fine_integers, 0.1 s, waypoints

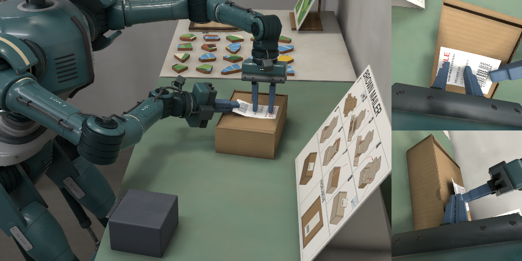R 497 139 88, 73 65 -22, 27 2 96, 0. L 571 156 90, 4 -14 -99, -99 -11 -2, 30. Base. Camera 931 -1291 814, -31 82 -47, 94 35 -1
49690,13941,8799,10459,19040,16476,34,57139,15634,8960,22709,-20466,1884,2979,0,0,0

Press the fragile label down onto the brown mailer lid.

49674,13882,9263,10432,18987,16557,934,57117,15623,8466,22608,-20338,1562,2981,6,5,-2
